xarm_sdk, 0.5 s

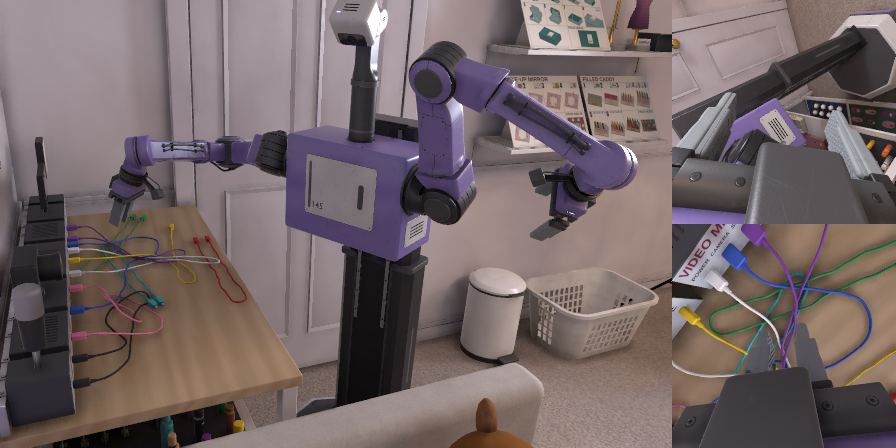R 336 -571 108, 15 -34 -93, -92 -39 -1, 25. L 34 438 304, -48 -56 -67, 69 24 -69, 94. Base. Camera 1177 722 675, -77 -53 -36, -59 81 5
right.set_servo_cartesian([336.1, -571.1, 107.7, -179.6, -22.1, -67.0])
right.set_gripper_position(223)
left.set_servo_cartesian([34.1, 437.6, 304.2, -134.5, 15.9, 124.9])
left.set_gripper_position(850)
base.move(0.0, 0.0, 0.0)

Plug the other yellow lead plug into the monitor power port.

right.set_servo_cartesian([257.2, -586.1, 107.0, -179.8, -20.5, -92.5])
base.move(-0.1, 0.0, 0.0)
